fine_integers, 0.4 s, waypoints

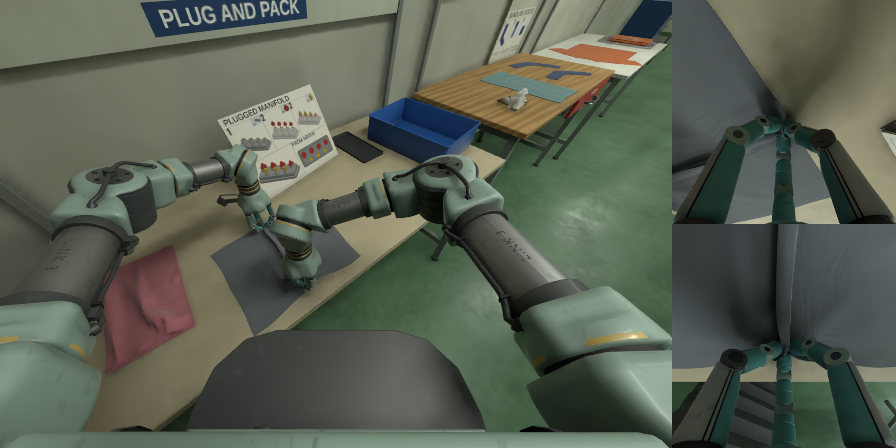R 412 84 17, -1 0 -100, 16 -99 0, 7, tips 0 -12 147, 14 7 147, -5 3 148. L 625 246 17, 0 0 -100, 77 63 0, 4, tips 0 5 149, 11 -6 148, -11 -7 148. Base. Head 0 48. Camera 104 1 602, 67 0 -75, 0 -100 0
41212,8423,1655,-31301,-2479,107,661,0,-1183,14729,1408,746,14687,-529,315,14833,62473,24615,1700,-13418,-28376,-50,411,0,525,14851,1058,-633,14808,-1059,-681,14784,0,0,0,7,8384

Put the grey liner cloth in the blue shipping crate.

41335,8401,6532,-31294,-2490,98,0,0,417,13929,-392,-254,13687,1171,-685,13533,62513,24617,6494,-13424,-28370,-31,0,0,-897,14041,-510,295,13873,386,292,13911,10,-21,-5,0,8384
